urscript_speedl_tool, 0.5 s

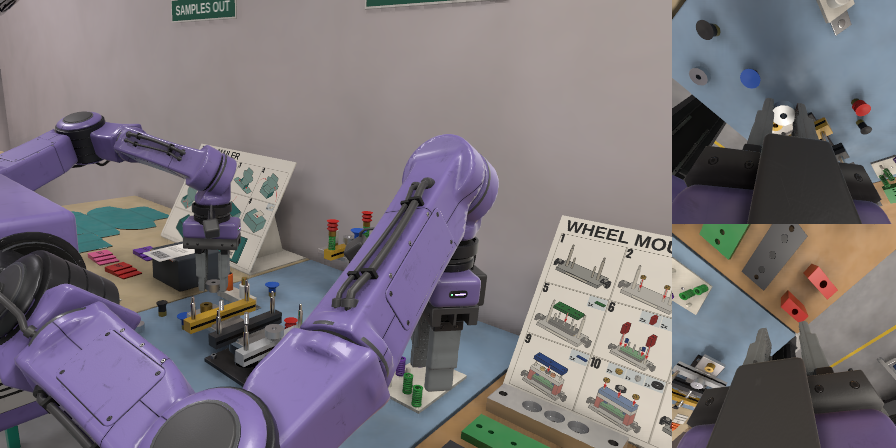R 117 305 518, 0 100 0, 17 0 -98, 38. L -213 378 912, -1 100 0, 100 1 2, 27. Base. Camera 477, 1 27 96, 100 -4 0

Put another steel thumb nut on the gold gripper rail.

speedl(in_tool([0.000, 0.000, 0.000, 0.00, 0.00, 0.00]), a=5) # right
rq_move(152) # right
speedl(in_tool([-0.119, 0.035, -0.027, 0.01, 0.00, -0.85]), a=5) # left
rq_move(254) # left
set_base([0.000, 0.000, 0.000])
